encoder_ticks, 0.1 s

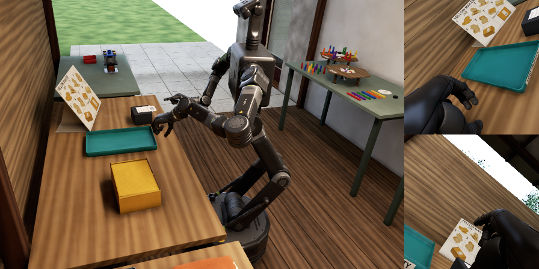R joints 18 61 -78 116 -88 -61 130, 389 -191 931, 85 25 -47, 45 13 89, 72, tips 15 -12 123, 15 106 124, 6 44 76, -10 40 66, -22 39 60. L joints 45 67 -61 129 37 -52 45, 418 203 973, 16 -7 -98, -90 39 -18, 25, tips 15 -27 124, 23 -67 125, 6 -67 125, -10 -40 66, -21 -39 59. Torso joints 372. Base. Camera 349 1570 1728, -8 -87 -48, -100 6 5
2253,2745,1162,3367,1049,1352,3527,72,15,-12,123,15,106,124,6,44,76,-10,40,66,-22,39,60,2558,2805,1350,3511,2469,1454,2564,25,15,-27,124,23,-67,125,6,-67,125,-10,-40,66,-21,-39,59,372,0,0,2048

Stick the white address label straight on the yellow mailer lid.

2256,2752,1164,3350,1041,1357,3554,66,15,-2,124,15,101,125,6,44,75,-10,40,65,-22,39,60,2558,2805,1350,3510,2469,1454,2564,25,15,-27,124,23,-67,125,6,-67,125,-10,-40,66,-22,-40,59,372,0,0,2048
